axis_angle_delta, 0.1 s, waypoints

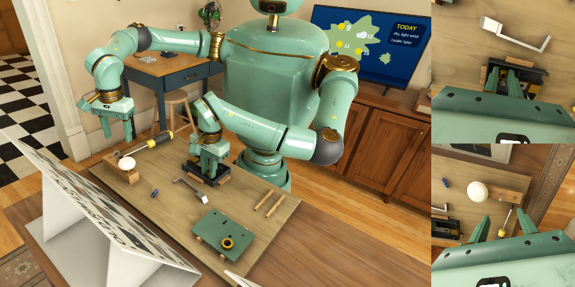R 597 -197 128, 0 0 -100, 41 -91 0, 58. L 470 51 45, 1 1 -100, 0 -100 -1, 20. Base. Camera 938 426 551, -66 -50 -56, -62 78 4

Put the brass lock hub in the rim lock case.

right position: 0.1 0.0 0.0; rotation: -0.29 0.01 0.96 0.5
left position: 0.0 0.1 -0.2; rotation: 0.07 0.40 0.92 0.4; gripper: 0.0
base: 0.0 0.0 0.0
